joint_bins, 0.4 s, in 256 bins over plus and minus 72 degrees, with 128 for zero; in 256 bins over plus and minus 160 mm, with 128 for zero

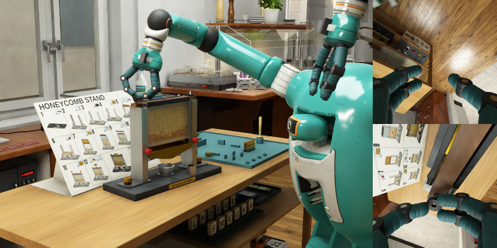R joints 123 75 -90 89 -76 82 82, 558 -275 283, 33 2 -94, -71 67 -23, 10, tips 0 -17 130, 12 11 130, -12 10 131. L joints 113 97 -55 109 -63 106 110, 376 324 365, 26 -10 -96, 44 90 3, 38, tips 0 28 146, 12 -27 146, -12 -27 147. Torso joints 469. Base. Camera 1004 1061 480, -41 -89 -19, -91 41 0

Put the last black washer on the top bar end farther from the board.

128 128 126 129 128 126 128 0 128 128 128 128 128 128 128 128 128 128 128 128 128 128 128 128 77 128 128 128 128 128 128 128 128 128 128 128 128 128
